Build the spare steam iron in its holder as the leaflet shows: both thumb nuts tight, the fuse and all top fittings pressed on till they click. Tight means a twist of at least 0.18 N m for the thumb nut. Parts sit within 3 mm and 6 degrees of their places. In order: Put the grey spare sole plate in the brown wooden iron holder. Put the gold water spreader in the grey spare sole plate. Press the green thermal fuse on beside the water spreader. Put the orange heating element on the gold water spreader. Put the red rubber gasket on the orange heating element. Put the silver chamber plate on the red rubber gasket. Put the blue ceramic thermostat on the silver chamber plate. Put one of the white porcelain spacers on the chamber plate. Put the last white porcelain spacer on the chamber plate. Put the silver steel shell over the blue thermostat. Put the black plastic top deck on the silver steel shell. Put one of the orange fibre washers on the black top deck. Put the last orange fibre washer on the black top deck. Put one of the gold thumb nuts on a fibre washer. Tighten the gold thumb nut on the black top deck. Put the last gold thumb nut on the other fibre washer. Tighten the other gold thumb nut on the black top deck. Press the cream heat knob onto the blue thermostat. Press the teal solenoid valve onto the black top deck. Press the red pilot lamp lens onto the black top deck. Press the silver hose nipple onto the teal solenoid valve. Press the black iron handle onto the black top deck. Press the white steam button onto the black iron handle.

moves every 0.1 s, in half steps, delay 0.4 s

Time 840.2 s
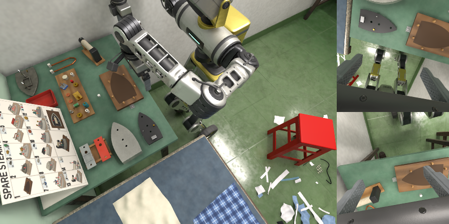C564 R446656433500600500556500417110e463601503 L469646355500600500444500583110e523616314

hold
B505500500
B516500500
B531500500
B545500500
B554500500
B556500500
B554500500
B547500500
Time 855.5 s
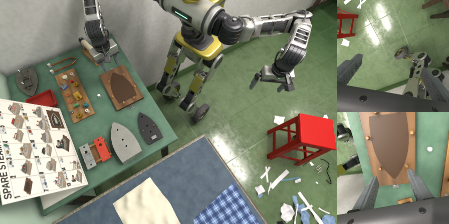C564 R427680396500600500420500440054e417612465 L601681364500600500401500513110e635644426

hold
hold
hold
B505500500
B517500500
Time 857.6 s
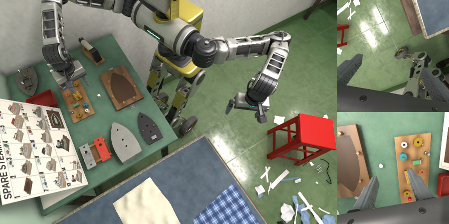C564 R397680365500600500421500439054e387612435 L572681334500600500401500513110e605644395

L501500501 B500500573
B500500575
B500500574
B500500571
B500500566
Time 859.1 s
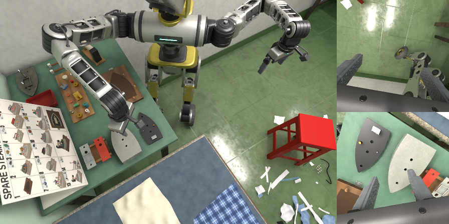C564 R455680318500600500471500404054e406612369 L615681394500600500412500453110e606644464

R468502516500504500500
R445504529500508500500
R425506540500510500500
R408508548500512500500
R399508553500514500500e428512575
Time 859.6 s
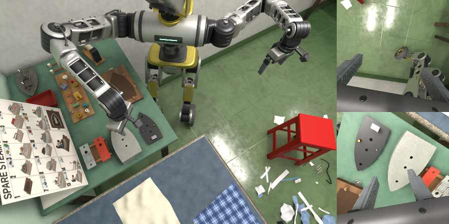C564 R453680319500600500470500405054e404612370 L615681394500600500412500453110e606644463

R396508556500516500500e429524583
R396510556501514501500e431546584
R393510556501514501500
R393508556501514501500e446562589
R395508557501516501500
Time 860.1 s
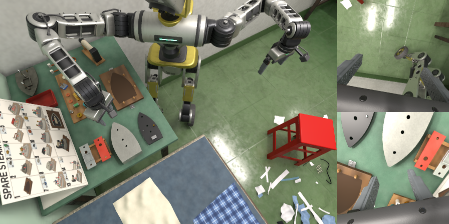C564 R429682331500600499459499409054e387615386 L615681394500600500412500453110e606644463

R393510556501516501500
R395510555501514501500
R393508556501514501500
R392508555501514501500
R392508555501514501500
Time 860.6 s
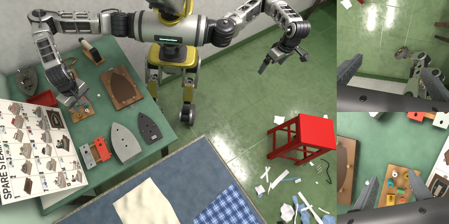C564 R403684345500600499448499415054e371630410 L615681394500600500412500453110e606644463

R393508556501516501500
R393508556501516501500
R391508556501514501500e509538536
R391508556501514501500
R392508555501514501500
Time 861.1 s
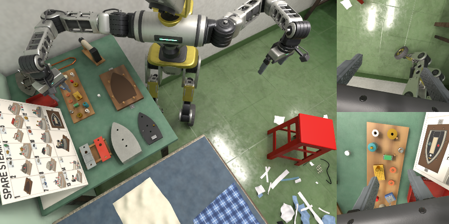C564 R371687362500600499435499424054e368645431 L615681394500600500412500453110e606644463

R393508556501516501500
R393508556501516501500
R391508556501514501500e499496493
R391506556501514501500
R394506553500514503500
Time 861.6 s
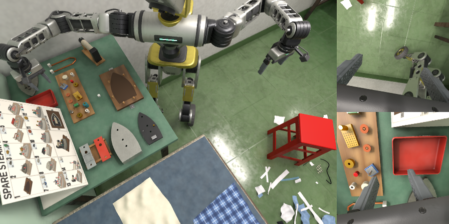C564 R342689377500600499425500434054e370654441 L615681394500600500412500453110e606644463

R404506549500512503500
R414506542501512501500
R435502530501508501500
R457498518500506503500
R476498509
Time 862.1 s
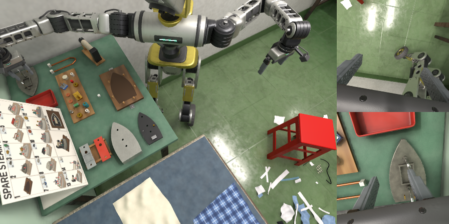C564 R316692391501600500417500444054e369651438 L615681394500600500412500453110e606644463

R490498501
hold
hold
R503512497
R504526496
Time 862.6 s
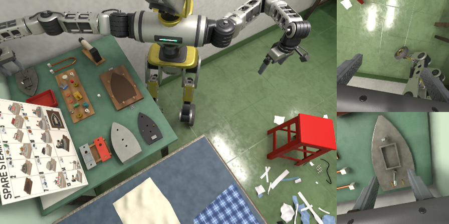C564 R301693399501600500413501450054e368642426 L615681394500600500412500453110e606644463

R503544497
R503556497500498500500
R501560499
R501554499
R500538500499500501500
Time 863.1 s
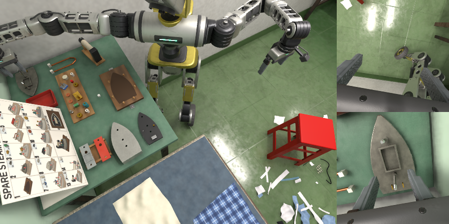C564 R302697398500600500414500450054e368643427 L615681394500600500412500453110e606644463

R500524500
R500512500
hold
hold
R500502500500500500460
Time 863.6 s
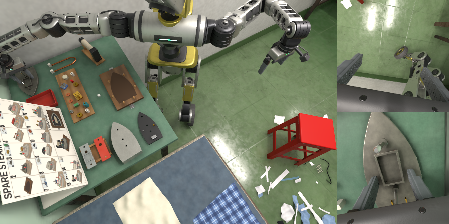C564 R302711398500600500414500449054e368646426 L615681394500600500412500453110e606644463

R500502500500500500460
R499502499500500500460
R500502500500500500490
R500500500500500500490
R500492500500500500490
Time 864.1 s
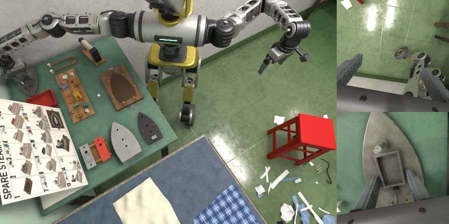C564 R302711398500600500414500449050e368646426 L615681394500600500412500453110e606644463

R500478500
R506456495
R515438489
R532430481
R549434476
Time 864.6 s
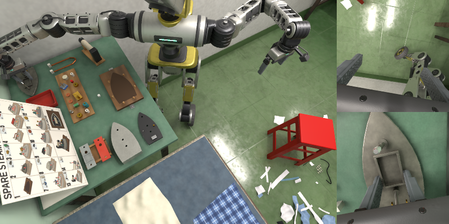C564 R302711398500600500414500449040e368646427 L615681394500600500412500453110e606644463

R566444468
R581454460
R589460458
R592462458
R590464459
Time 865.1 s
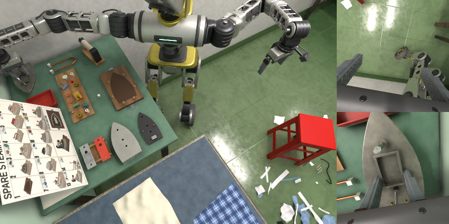C564 R308698395500600500414500449040e368648435 L615681394500600500412500453110e606644463

R592466458
R595474458
R597484461
R597492461
R597496461499504499500
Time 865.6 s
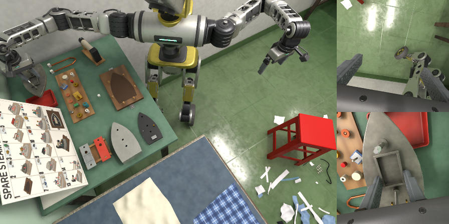C564 R334687383499600500414499449040e370651443 L615681394500600500412500453110e606644463

R599498462500512500500
R600500464501518499500
R600500464500526497500
R600500464499532499500
R600500466499536499500
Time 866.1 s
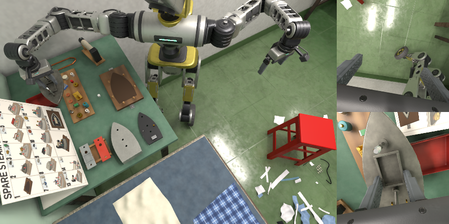C564 R359686372499600499412499452040e370650442 L615681394500600500412500453110e606644463

R602500468501536499500
R602500468501536499500
R602502468499538499500
R601500471499538499500e506458431
R600500472501536499500e511454421
